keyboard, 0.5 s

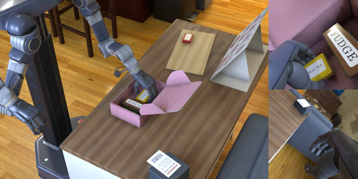R -425 1126 1023, 16 98 -7, 89 -17 -43, 29, tips 15 25 124, 21 69 125, 4 69 125, -13 70 122, -27 72 109. L -3 1297 1356, 0 100 0, -83 0 56, 51, tips 15 -10 124, 21 -76 125, 4 -76 125, -13 -76 122, -28 -90 109. Base. Camera 1320, -3 68 74, 100 4 0

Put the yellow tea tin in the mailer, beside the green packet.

R> x1 L> z13 thumb -1 10 0 index 0 -11 0 middle 0 -10 1 ring 0 -11 0 little 0 -3 -2
